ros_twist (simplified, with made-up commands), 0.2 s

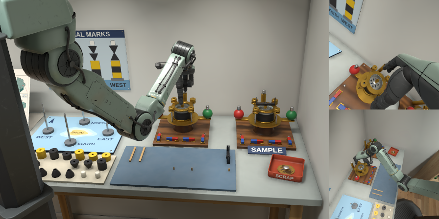R 739 132 195, 0 0 -100, 82 57 0, 106, tips 20 -7 148, 30 117 152, 8 118 150, -13 48 80. Base. Camera -397 -781 878, 66 59 -46, 64 -76 -6

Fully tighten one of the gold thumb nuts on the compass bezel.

twist: {linear: {x: 0.075, y: 0.000, z: 0.006}, angular: {x: -0.01, y: 0.00, z: 0.62}}
gripper: {position: 0.089}
thumb: {thumb_x: -0.002, thumb_y: 0.035, thumb_z: 0.002}
index: {index_x: -0.001, index_y: -0.027, index_z: -0.001}
middle: {middle_x: -0.001, middle_y: -0.037, middle_z: -0.001}
ring: {ring_x: 0.000, ring_y: 0.000, ring_z: 0.000}
cmd_vel: {linear: {x: 0.000, y: 0.000}, angular: {z: 0.00}}
